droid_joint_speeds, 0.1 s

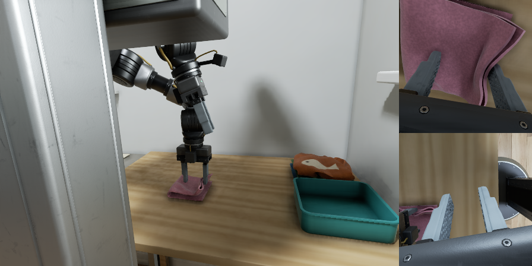R joints 96 -18 -120 135 -72 -1 139, 248 -104 271, 0 -34 -94, -99 -16 6, 34. L joints 59 -4 -107 66 -65 -22 -21, 421 -5 45, 0 1 -100, -2 -100 -1, 62. Torso joints 945. Base. Camera -274 -242 388, 93 29 -24, 28 -96 -5

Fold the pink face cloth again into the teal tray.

[0.00, -0.01, 0.00, -0.01, 0.00, 0.01, 0.00, 0.70, 0.00, 0.06, 0.01, 0.16, 0.05, -0.10, 0.05, 0.36, 0.000, 0.000, 0.000, 0.00]
